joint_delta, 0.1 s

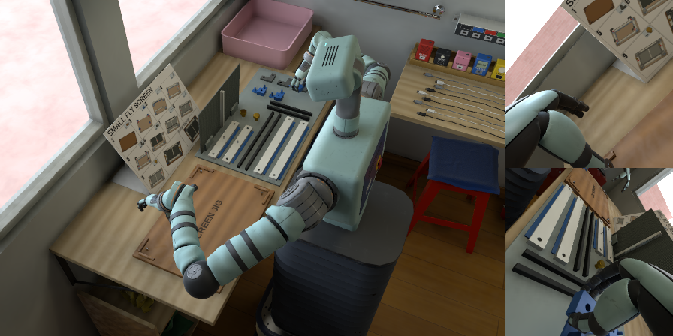R joints -4 67 15 75 134 -100 -60, 343 -563 101, 10 -5 -99, 41 91 -1, 27, tips 12 19 104, 18 57 106, 3 59 105. L joints 44 65 -49 114 55 -76 84, 515 251 131, 10 -1 -99, -99 0 -10, 81, tips 13 10 103, 18 -89 104, 3 -90 105. Torso joints 287. Base. Camera -148 952 1384, 28 -60 -75, -91 -42 0

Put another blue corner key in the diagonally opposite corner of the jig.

R441517550566476573585485t502521494i500487496m500493498 B500500500
